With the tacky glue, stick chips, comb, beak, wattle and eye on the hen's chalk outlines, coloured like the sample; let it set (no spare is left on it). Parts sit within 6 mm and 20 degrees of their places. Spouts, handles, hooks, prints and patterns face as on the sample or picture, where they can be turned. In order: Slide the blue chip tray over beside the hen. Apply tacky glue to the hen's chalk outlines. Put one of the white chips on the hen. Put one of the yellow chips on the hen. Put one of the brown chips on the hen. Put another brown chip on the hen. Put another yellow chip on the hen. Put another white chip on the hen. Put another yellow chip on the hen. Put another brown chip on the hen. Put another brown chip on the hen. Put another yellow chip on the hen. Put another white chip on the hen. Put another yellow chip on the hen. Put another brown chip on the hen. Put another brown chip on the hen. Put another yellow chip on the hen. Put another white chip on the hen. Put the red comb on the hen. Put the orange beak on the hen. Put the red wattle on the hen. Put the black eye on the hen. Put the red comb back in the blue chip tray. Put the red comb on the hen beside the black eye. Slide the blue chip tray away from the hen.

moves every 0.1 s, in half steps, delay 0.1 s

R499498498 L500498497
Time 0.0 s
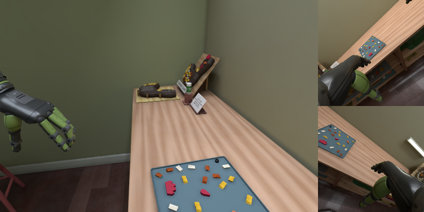C524 R469556256500600500600500503096t515488623i521606624m504606625r487607622l472604602e449516179 L434561330501600500400501497096t515512623i521394624m504394625r487393622l472396602e339526355

B500501500
L499498498 B500505499
B501510499
B502515498
B502520497
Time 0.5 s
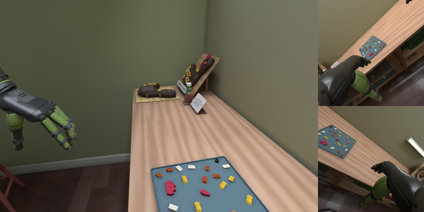C524 R469555260501600500600499502096t515488623i521606624m504606625r487607622l472604602e449516183 L434561334501600500400501498096t515512623i521394624m504394625r487393622l472396602e339526359

B502525497
B503530497
B504534496
B504537495
B504541494
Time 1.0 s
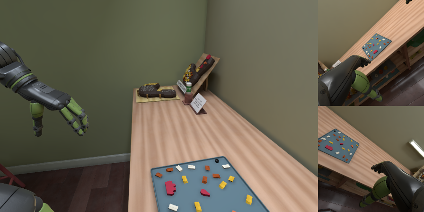C524 R471555275500600500600500501096t515488623i521606624m504606625r487607622l472604602e450516198 L437561350501600500400501499096t515512623i521394624m504394625r487393622l472396602e343526377

B505545494
B505548494
B505551494
B505554493
B506556492
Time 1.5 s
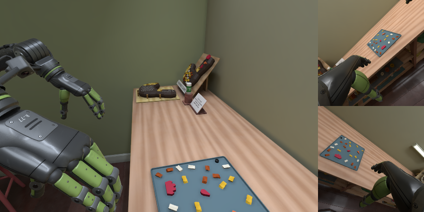C524 R474555300500600500600500498096t515488623i521606624m504606625r487607622l472604602e451516223 L442561375501600500400501501096t515512623i521394624m504394625r487393622l472396602e348526404

B506558492
B506559493
B506560493
B506561492
B506562491
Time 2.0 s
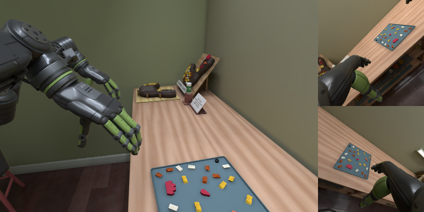C524 R478555329500600500600500495096t515488623i521606624m504606625r487607622l472604602e454516253 L449561406501600500400501504096t515512623i521394624m504394625r487393622l472396602e356526437

B507561492
B507560492
B506559492
B506558492
B506557493
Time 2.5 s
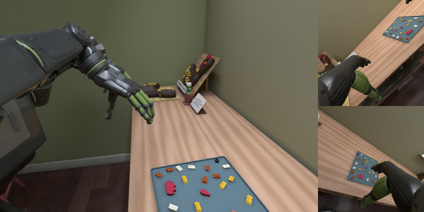C524 R484556356500600500600500493096t515488623i521606624m504606625r487607622l472604602e456516278 L456561433501600500400501507096t515512623i521394624m504394625r487393622l472396602e364526464

B506555494
B505552494
B505549494
B505545494
B504542494
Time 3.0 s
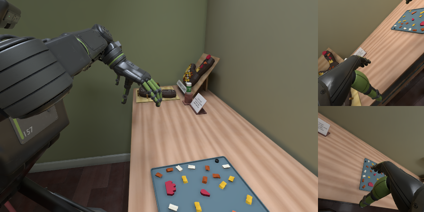C524 R490555384500600500599500490096t515488623i521606624m504606625r487607622l472604602e461516309 L464561462501600500400501510096t515512623i521394624m504394625r487393622l472396602e374526499

B504539495
B503535495
B503530496
B502525497
B502521498
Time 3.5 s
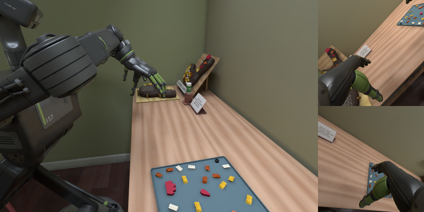C524 R494556401500600500599500488096t515488623i521606624m504606625r487607622l472604602e463516326 L470561479501600500401501512096t515512623i521394624m504394625r487393622l472396602e380526517

B502516498
B501511498
B501506499
hold
hold
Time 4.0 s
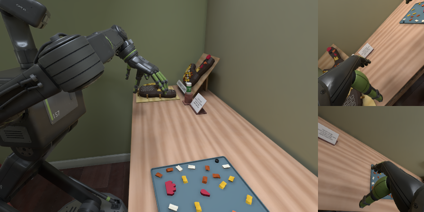C524 R495555405500600500599500488096t515488623i521606624m504606625r487607622l472604602e464516331 L471561483501600500401501512096t515512623i521394624m504394625r487393622l472396602e381526522

hold
hold
hold
hold
R499500498503502500500
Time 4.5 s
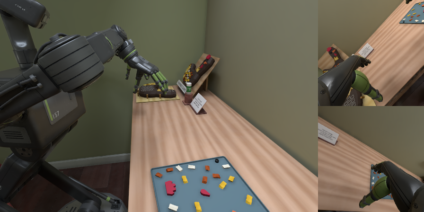C524 R495555405500600500599500488096t515488623i521606624m504606625r487607622l472604602e464516331 L471561483501600500401501512096t515512623i521394624m504394625r487393622l472396602e381526522

R497504500506504505500
R495508503513506511500e502506496
R495510506519508516500e501506492
R491512509524512520500e502510489
R489514513527516525500e503514488
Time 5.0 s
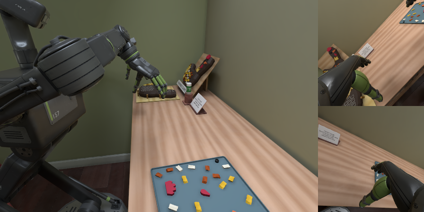C524 R494558407491599511598510483096t515488623i521606624m504606625r487607622l472604602e464517330 L471561483501600500401501512096t515512623i521394624m504394625r487393622l472396602e381526522

R487514517534520530500e504516485
R487510519539526534500e504518482
R486506522542532541500e503520480
R487498524545536546500e504526478
R490492524549540551500e503530473
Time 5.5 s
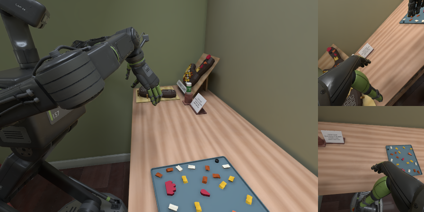C524 R489560415467578554579554470096t515488623i521606624m504606625r487607622l472604602e466524323 L471561483501600500401501512096t515512623i521394624m504394625r487393622l472396602e381526522

R496482525551546557500e502530472
R506470523554552565500e501532470
R520458518554558572500e498536467
R533450508554560579500e497536468
R548446498556562585500e494538465
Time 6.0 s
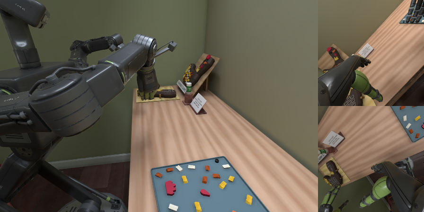C524 R493549423476517596514598486096t515488623i521606624m504606625r487607622l472604602e465533315 L471561483501600500401501512096t515512623i521394624m504394625r487393622l472396602e381526522

R567444484556566592500e492542461
R586444465558566601500e490544463
R604450445560564607500e489542464
R617462423562564611500e485542462 Le500504500
R627478402566562615500e482544461
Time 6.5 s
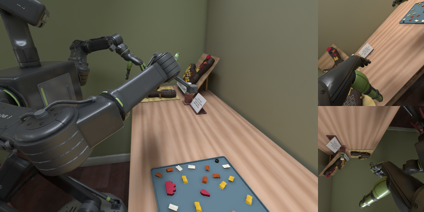C524 R521533411547473584439559553096t515488623i521606624m504606625r487607622l472604602e462543304 L471561483501600500401501512096t515512623i521394624m504394625r487393622l472396602e381525522

R630504380568558619500e480548462 Le499502498
R631518360574556617500e476544463
R624546340580556618500e472544461
R612566324586556616500e469536461
R596586311589558611500
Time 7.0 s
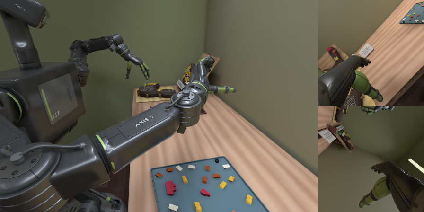C524 R558544369592517536479444580096t515488623i521606624m504606625r487607622l472604602e456554294 L471561483501600500401501512096t515512623i521394624m504394625r487393622l472396602e381525522

R573600303593558603500
R551608303591560592500
R536586334557560570500
R525534398501546536500e499488496
R518486460459524515500e515476511
